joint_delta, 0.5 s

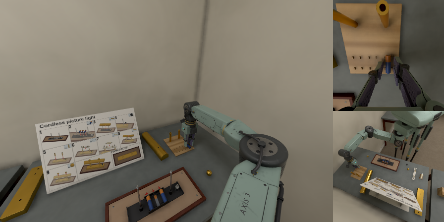R joints 47 109 -97 76 -70 88 -4, 821 -88 35, 0 0 -100, 53 -85 0, 26. Torso joints 614. Base. Camera 248 7 517, 91 7 -41, 8 -100 0

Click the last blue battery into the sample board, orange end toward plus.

R500497498503498496502483 B500500500
